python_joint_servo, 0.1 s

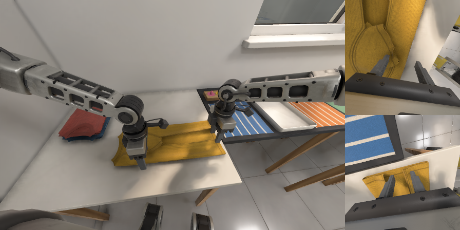R joints 100 27 -119 94 -77 69 -45, 436 -118 33, -9 -3 -100, -95 -28 10, 42. L joints 104 44 -123 130 90 -65 8, 294 149 36, -11 -4 -99, -95 -29 12, 70. Torso joints 303. Base. Camera 120 14 440, 70 12 -70, 17 -99 0
right.servo_j([1.752, 0.464, -2.073, 1.647, -1.349, 1.210, -0.780])
right.gripper.move(0.042)
left.servo_j([1.818, 0.767, -2.140, 2.268, 1.575, -1.129, 0.145])
left.gripper.move(0.070)
torso.move(0.303)
base.move(0.000, 0.000, 0.000)

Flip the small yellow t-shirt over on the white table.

right.servo_j([1.756, 0.466, -2.071, 1.652, -1.349, 1.215, -0.799])
left.servo_j([1.825, 0.763, -2.134, 2.288, 1.578, -1.136, 0.177])
